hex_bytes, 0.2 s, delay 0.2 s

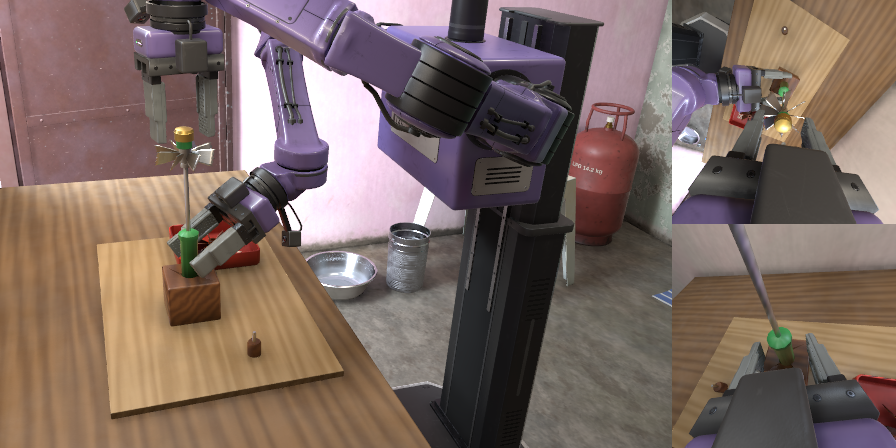R -178 424 808, -69 50 -53, -61 0 79, 60. L -180 245 807, 0 100 0, -82 0 -58, 54. Base. Camera 521, 2 41 91, 100 -5 0

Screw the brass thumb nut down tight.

8058126E98008008005B78937E07B58008008006D5800800800
